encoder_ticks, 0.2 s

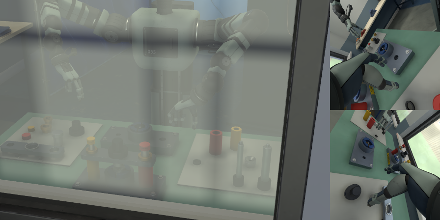R joints 155 60 23 117 32 -23 -84, 449 -253 173, 0 0 -100, 59 80 0, 81, tips 13 -11 103, 20 89 104, 5 90 105, -8 34 55. L joints 122 38 39 91 22 -49 -118, 492 170 114, 1 -3 -100, 17 99 -3, 60, tips 12 -3 105, 20 -76 105, 5 -76 105, -9 -34 56. Torso joints 737. Base. Camera 1944 450 844, -88 -21 -42, -23 97 -1
3808,2725,2312,3382,2413,1786,1088,81,13,-11,103,20,89,104,5,90,105,-8,34,55,3435,2481,2489,3084,2296,1489,705,60,12,-3,105,20,-76,105,5,-76,105,-9,-34,56,737,0,0,2048

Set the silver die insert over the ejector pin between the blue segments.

3807,2725,2312,3382,2413,1787,1087,81,13,-10,103,20,89,104,5,90,105,-8,34,55,3445,2545,2489,3089,2334,1526,726,60,12,-3,105,20,-76,105,5,-76,105,-9,-34,56,737,0,0,2048
